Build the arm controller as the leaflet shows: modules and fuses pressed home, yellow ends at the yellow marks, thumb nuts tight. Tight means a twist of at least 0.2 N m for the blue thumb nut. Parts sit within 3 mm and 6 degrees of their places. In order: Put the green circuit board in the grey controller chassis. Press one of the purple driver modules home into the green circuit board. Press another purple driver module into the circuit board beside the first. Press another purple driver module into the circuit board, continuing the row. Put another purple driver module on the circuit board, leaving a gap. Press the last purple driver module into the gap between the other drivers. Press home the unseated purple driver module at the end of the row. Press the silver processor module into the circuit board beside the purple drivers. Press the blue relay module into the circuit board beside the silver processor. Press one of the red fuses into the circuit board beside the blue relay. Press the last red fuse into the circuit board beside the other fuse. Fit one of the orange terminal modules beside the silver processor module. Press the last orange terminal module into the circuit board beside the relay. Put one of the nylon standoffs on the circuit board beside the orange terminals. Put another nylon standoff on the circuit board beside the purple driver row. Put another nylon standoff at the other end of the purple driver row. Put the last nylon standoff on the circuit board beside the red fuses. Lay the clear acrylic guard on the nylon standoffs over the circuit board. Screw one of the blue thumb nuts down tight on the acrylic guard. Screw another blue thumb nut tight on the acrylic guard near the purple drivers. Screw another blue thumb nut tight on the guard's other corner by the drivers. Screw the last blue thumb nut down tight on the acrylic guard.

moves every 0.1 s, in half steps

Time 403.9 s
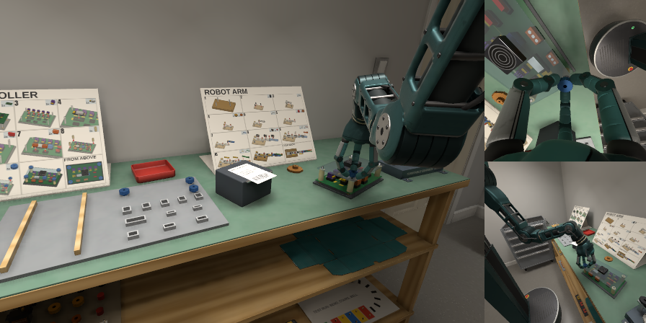C520 R578568421500600501461501408020t500482652i516509652m484509652e561519340

R500502498i488491493m511491494
R500494498i488491493m511491494
R500484500i488491494m511491494
R500472500i488491493m512491493
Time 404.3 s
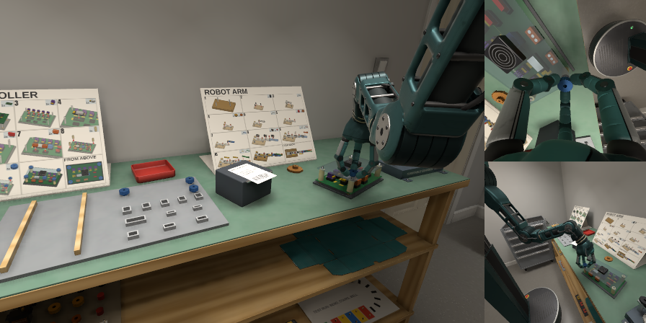C520 R578567421500600500461500408020t500482652i516509652m484509652e561519340

R500468500i488491493m512491493
R500474500i488491493m511491494
R500482500i488491493m511491493
Ri488491493m511491493
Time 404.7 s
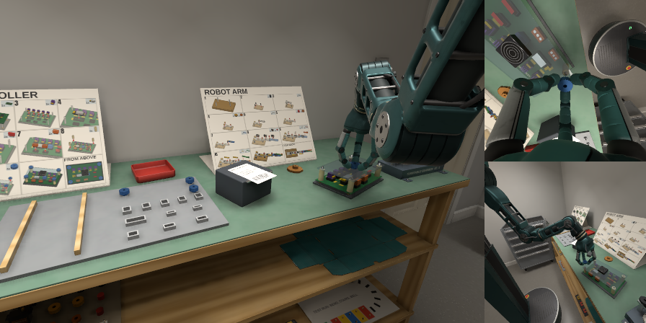C520 R578561421500600500461500408020t500482652i516509652m484509652e561518341

Ri488491493m511491493
Ri488491493m511491494
Ri488490493m511491494
R500506500i488490493m511491494
R500518498i488490493m511491494
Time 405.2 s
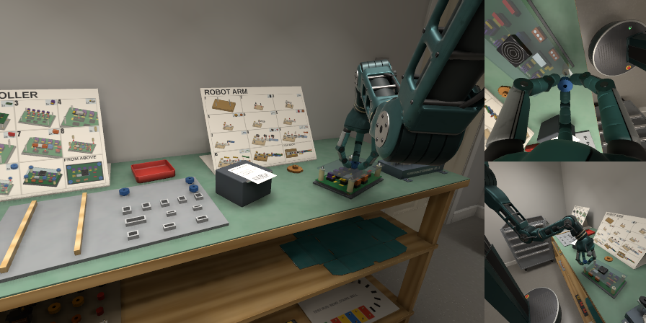C520 R578561421500600500461500408020t500482652i516509652m484509652e561518341

R500528498i488490493m511491494
R500530500i488490493m511491494
R500526500i488490493m511491494
R500518498i488490493m511491494
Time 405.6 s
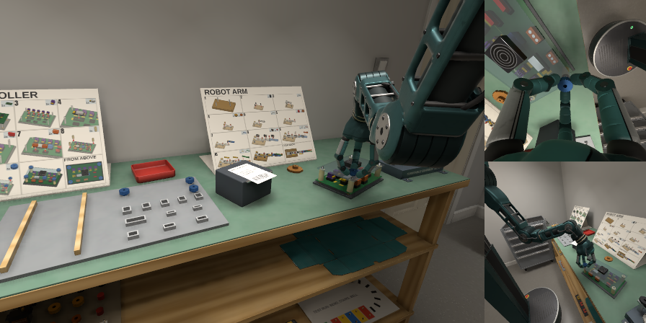C520 R578567421500600500461500408020t500482652i516509652m484509652e561519340

R500512500i488490493m511491494
Ri488490493m512491494
Ri488490493m512491494
Ri488490493m512491494
Ri488490493m512491494
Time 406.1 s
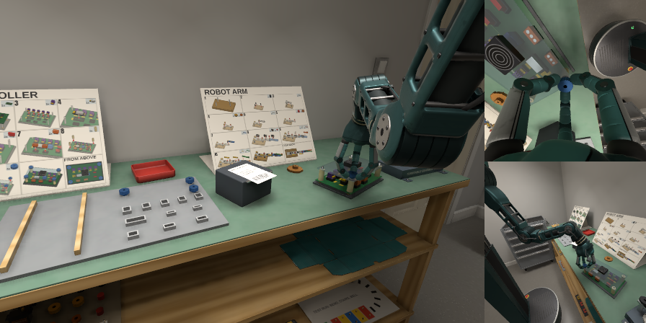C520 R578569421500600500461500408020t500482652i516509652m484509652e561519340

R500502500500520500500i488490493m512490493
R500502500500560500500i488490493m512490493
R498504498498590500500i488491493m512490493
R498504498498602500500i488491494m512490494
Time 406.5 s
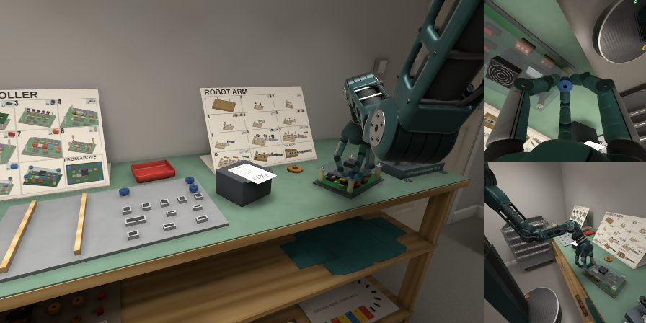C520 R578569421499600500429500429020t500482652i515509652m484509652e559517343

R498502500500604500500i488491494m512491494
R498502500500604498500i488491494m512491494
R498502500498604500500i488490493m511491493
R496502501498604500500i488490493m512491493
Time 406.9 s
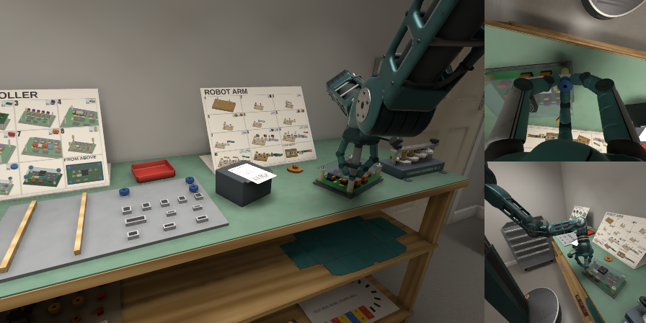C520 R578569421500600501400500499020t500482652i515509652m484509652e558510354

R496502501498604500500i488491493m512491493
R496502501498602500500i488491493m511491494
R498502500498584500500i488491494m511491494
R498502500498544500500i489491494m511491494
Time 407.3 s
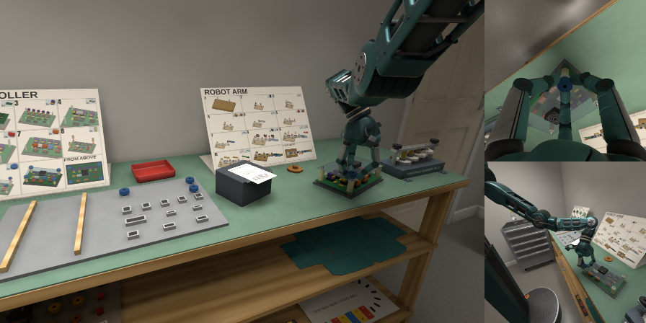C520 R578569421501600501424500565020t500482652i515509652m484509652e560497368

Ri489491494m511491494
Ri488490493m511491494
R498502500500500502500i488490493m511491494
Ri488490493m511490493
Ri488490493m511490493
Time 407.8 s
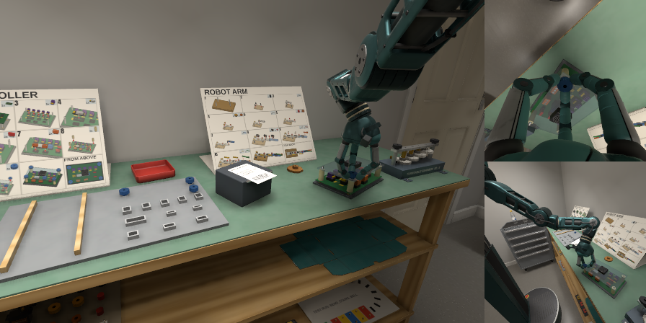C520 R578569421501600500428500570020t500482652i515509652m484509652e560496369

Rt500506498i493495497m506495497
R498500500498496502500t500501500i499499500m501499500
R500500502498494502500t500499500i501500500m499500500
R500500502500494500500t500499500i501501500m499501500
R500500502502476500500t500498499i502501499m498501499
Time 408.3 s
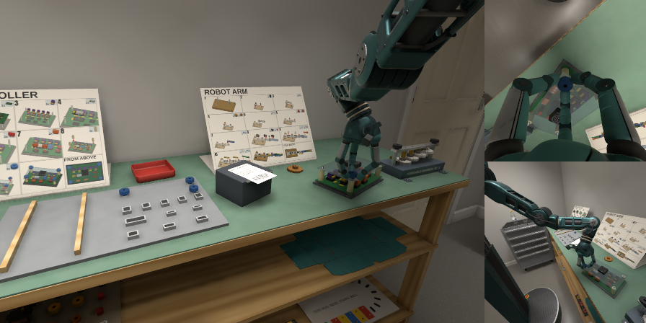C520 R578568421500600500426500568024t500480652i517510653m483510652e560496369

R498502502500438500500
R498502500500410500500t500499499
R500500498500400500500
R500498498500400500500
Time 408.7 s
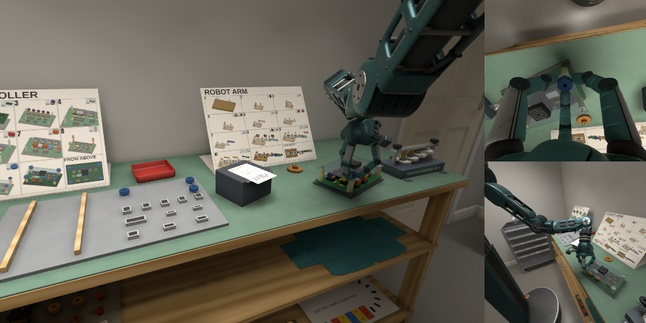C520 R578569421500600500401500516027t500478652i518511652m481511651e558507358

R500500500500400500500
R500502500502398500500
R502502500502398500500
R502500498500400500500
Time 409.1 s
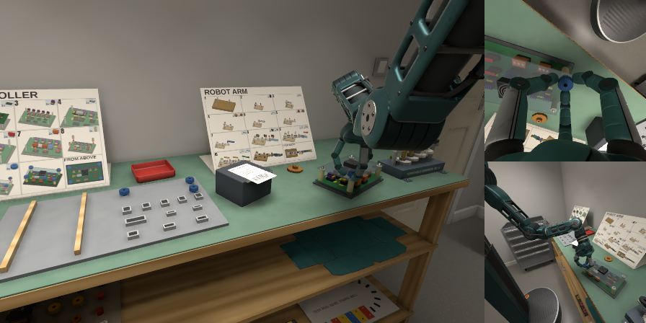C520 R578569421500600500418500443027t500478651i519511652m481511651e558516346

R502500500500400500500
R500500500502418500500
R500498502502458500500
R502500500
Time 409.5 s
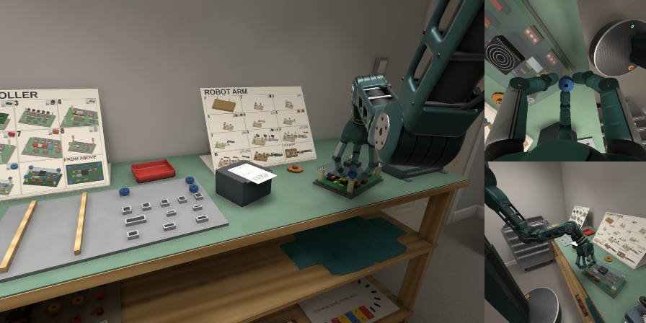C520 R578568421501600500461500408027t500478651i519511652m481511651e561519340

hold
Ri499499500
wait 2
R500500498
hold
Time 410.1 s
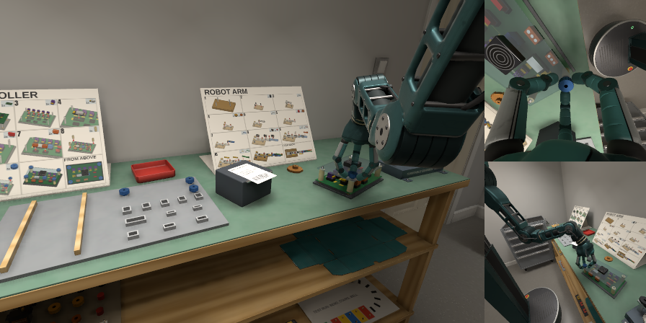C520 R578568421500600500461500408027t500478651i518511652m481511651e561519340

hold
R500502498500502500500t500500501m500500501
R500502498500504500500t500503501i497498500m502499501
R498500498500504500500
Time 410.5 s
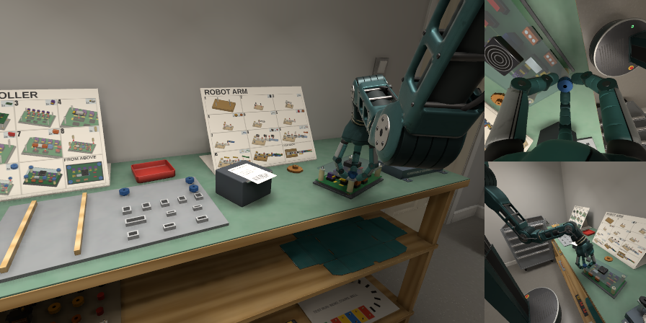C520 R578569421500600500459500409025t500479652i517510652m481511652e561519340

R498498500500504500500t500504500i497498500m504498500
R500500500500504500500t500499500i501500500m504498500
R500500500500512500500t500499500m502499500
R500500498500544500500t500505498i494497497m505497497
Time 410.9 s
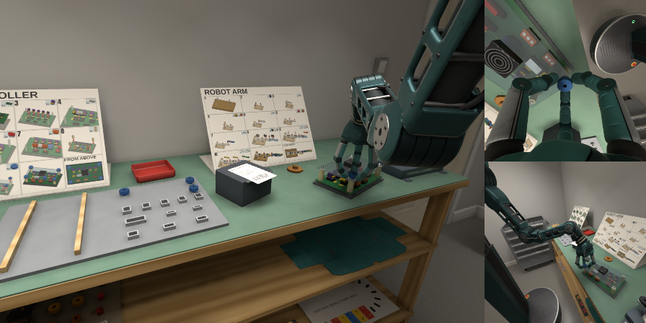C520 R578569421500600500451500413024t500479653i518510652m483510653e561519340

R500500500500580500500t500510496i489494495m509495495
R500500500500598500500i491495496m507496496
R500500500500600500500i492495497m508495496
R500500500500600500500t500510496i491494496m510494495
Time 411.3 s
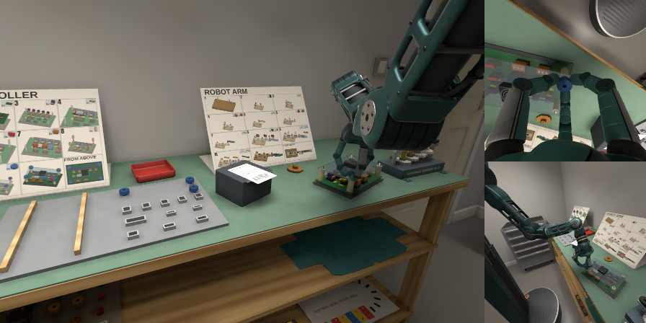C520 R578569421500600500406500467021t500480652i515509652m484509652e558515347

R500500500498600500500t500511495i490494495m511493494
R500500500498600500500t500512495i488493494m512492493
R500500500500600500500m512492493
R500498500500600500500m512492494
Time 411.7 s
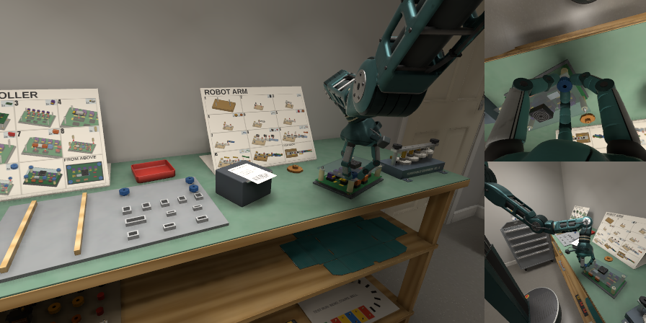C520 R578569421500600501408499540020t500481652i515509652m484509652e558505360

R500498498498594500500m512492494
R502498498498558500500
R502498498498520500500
hold
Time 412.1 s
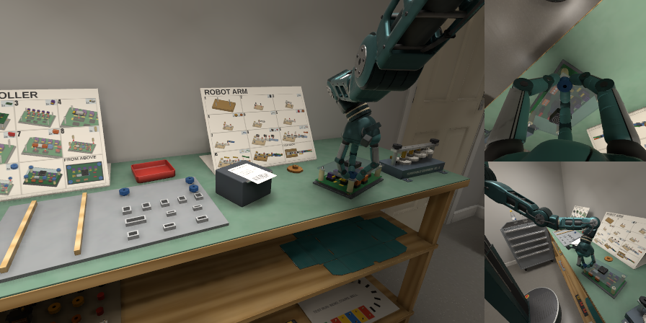C520 R578569421500600500428500570020t500481652i515509652m484509652e560496369

Rm512491493
Rt500508496i491494495m509493495
R500500498500498500500t500503499i497498499m503498499
R500500498500496500500t500499500i501500500m499500500
R500498498502494500500t500499500i501501500
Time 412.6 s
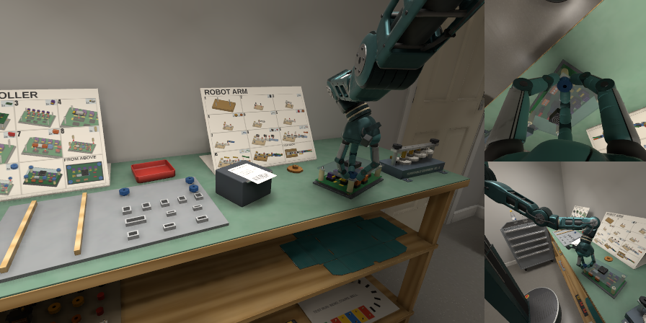C520 R578569421500600500427500569023t500480653i516509652m482510653e560495369

R500500498502486500500t500498500i502501500m499501500
R500502500500454500500t500498500m499501500
R500500500500418500500i501501500
R500500500500402500500
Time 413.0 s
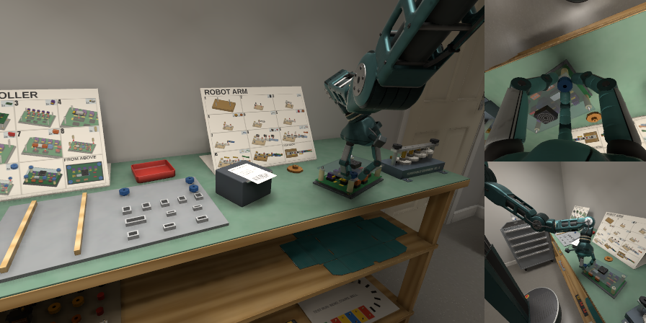C520 R578569421499600500405500533027t500478653i518510652m481511653e558503363

R500500498500398500500i501501500
R500500500502398500500
R500500500502400500500i502501500m499500500
R500500500502400500500t500499500
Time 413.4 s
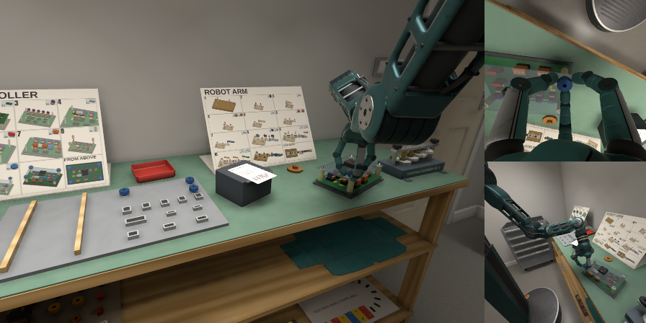C520 R578569421500600500409499458028t500478653i519511652m481511653e558514349

R500500500500398500500
R502500498500398500500
R502500500502406500500
R502500500502442500500
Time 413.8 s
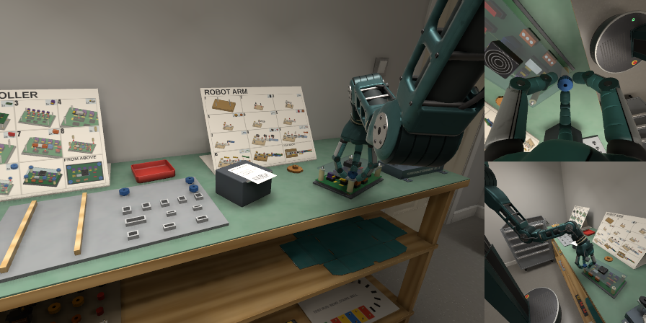C520 R578569421500600500457500410030t500477653i520512652m480511653e560519341

R502500500502480500500
hold
hold
Rt500503500i498499500m503498500
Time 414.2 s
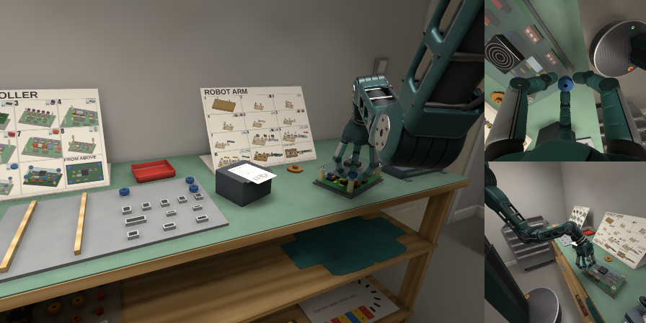C520 R578569421500600501461501408029t500477653i520512652m480511653e561519340

R500502498498504500500t500505500i496498500m505497500
R500502498498506500500t500505500
R500500500500506500500i496498500m505497500
R500500500500504500500t500502499i499500500m502499499
